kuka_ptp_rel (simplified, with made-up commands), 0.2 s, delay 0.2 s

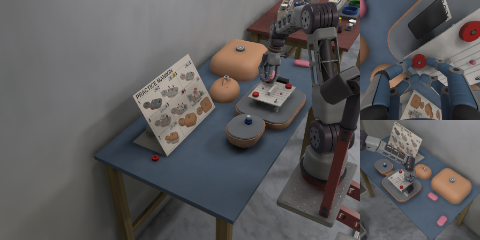R joints 47 27 98 12 58 160, 718 -370 121, 11 15 -98, -83 56 0, 27, tips 18 -23 147, 18 21 147, -18 7 142, -18 -8 142. Torso joints 311. Base. Camera 129 1196 1108, 47 -65 -60, -83 -55 -5

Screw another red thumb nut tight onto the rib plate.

PTP_REL {A1 -1.04, A2 0.93, A3 -1.62, A4 -3.95, A5 2.98, A6 -20.97}
GRIP(41.5)
SET_thumb({thumb_x 0.0, thumb_y -3.0, thumb_z -0.3})
SET_index({index_x 0.0, index_y 2.3, index_z 0.0})
SET_middle({middle_x 0.0, middle_y 11.3, middle_z 3.3})
SET_ring({ring_x 0.0, ring_y -10.0, ring_z 3.3})
